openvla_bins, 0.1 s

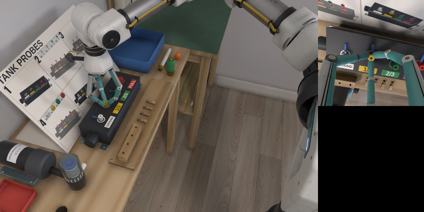R -176 -15 913, -1 68 73, 59 -59 55, 9, tips 0 -10 199, 10 6 199, -9 6 199. Base. Camera 741, 1 -68 -73

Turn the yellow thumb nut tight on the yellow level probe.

128 128 128 128 114 112 0 128 127 129 130 129 129 127 129 129 128 128 128
